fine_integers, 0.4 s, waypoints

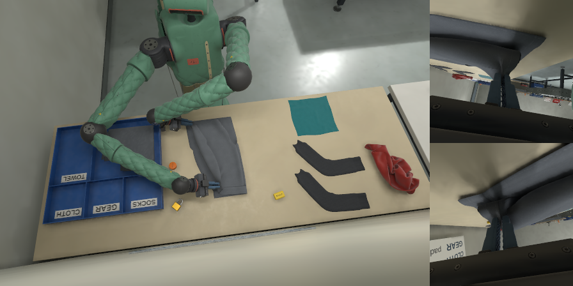R 859 -151 54, 17 81 -57, -98 20 0, 6. L 471 -179 77, 16 80 -58, -98 20 0, 4. Base. Camera 1088 -213 1237, -36 10 -93, 33 94 -2
85871,-15141,5411,-14394,17676,7525,627,47067,-17928,7671,-14476,17810,7512,392,0,0,0

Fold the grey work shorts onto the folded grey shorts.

85953,-15219,5108,-13436,16529,8444,691,46910,-18555,6618,-13645,16873,8214,0,5,3,5
